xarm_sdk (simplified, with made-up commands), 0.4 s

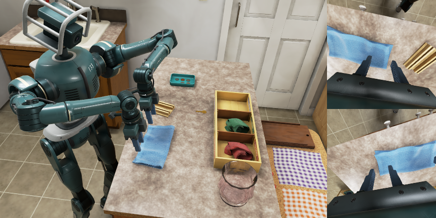R 498 -45 100, 15 8 -98, -47 88 0, 38. L 419 124 89, 16 7 -99, -47 88 -1, 55. Base. Camera 1054 -611 900, -48 62 -62, 78 62 1
right.set_servo_cartesian([498.3, -45.2, 100.3, 179.9, 10.0, -151.9])
right.set_gripper_position(294)
left.set_servo_cartesian([419.1, 123.7, 89.3, -179.3, 9.8, -152.0])
left.set_gripper_position(423)
base.move(0.0, 0.0, 0.0)

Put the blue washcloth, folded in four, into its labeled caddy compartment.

right.set_servo_cartesian([493.5, -87.7, 175.0, 180.0, 9.9, -151.8])
left.set_servo_cartesian([481.4, 79.6, 95.9, -179.5, 2.8, -151.9])
